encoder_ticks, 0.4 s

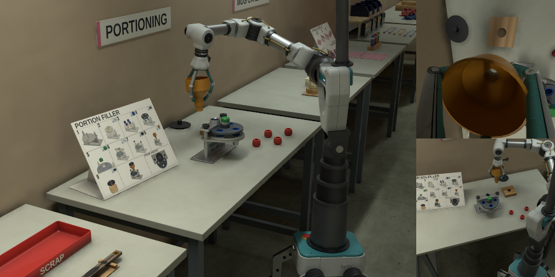R joints 123 42 -111 86 -77 89 98, 603 -215 197, 11 -8 -99, -52 84 -12, 54, tips 0 -39 198, 29 18 198, -23 14 196. Torso joints 296. Base. Camera 655 2280 900, -4 -94 -34, -100 4 0
3450,2532,788,3022,1171,3063,3158,54,0,-39,198,29,18,198,-23,14,196,296,0,0,2048

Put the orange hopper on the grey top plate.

3477,2425,836,3086,1185,3077,3224,39,0,-21,195,14,8,195,-13,8,195,296,0,0,2048
